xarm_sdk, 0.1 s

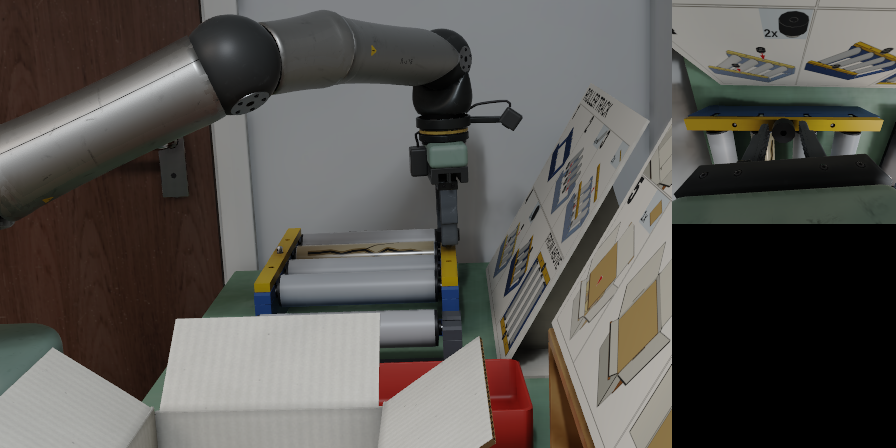R 604 354 92, 0 0 -100, 7 -100 0, 42. Camera 575 -984 400, -9 97 -21, 100 7 -6
arm.set_servo_cartesian([603.7, 353.9, 92.3, -179.9, 0.0, 4.3])
arm.set_gripper_position(322)

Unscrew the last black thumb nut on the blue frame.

arm.set_servo_cartesian([603.6, 353.9, 91.3, -179.9, 0.0, -19.2])
